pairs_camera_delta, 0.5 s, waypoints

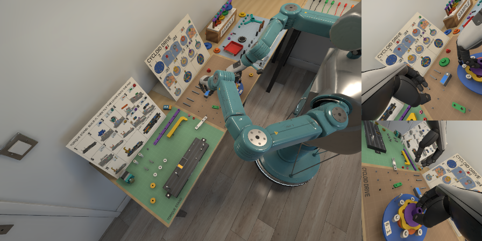R 280 -213 1016, 13 47 87, -99 3 13, 15, tips 16 32 124, 24 62 125, 7 61 125. L 138 -147 943, 13 47 88, 63 64 -43, 16, tips 15 -31 125, 24 -63 126, 7 -63 126. Base. Camera 916, -13 -47 -87

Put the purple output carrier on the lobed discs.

R: position x=+0 y=+0 z=+0 grip=+10 thumb thumb_x=+0 thumb_y=-5 thumb_z=+0 index index_x=+0 index_y=+5 index_z=+0 middle middle_x=+0 middle_y=+6 middle_z=+0 | L: position x=+0 y=+0 z=+0 rotation rx=+0.1 ry=-0.1 rz=+0.1 thumb thumb_x=+0 thumb_y=+1 thumb_z=+0 index index_x=+0 index_y=+0 index_z=+0 middle middle_x=+0 middle_y=+0 middle_z=+0 | base forward=+0 left=+0 turn_left=+0.0
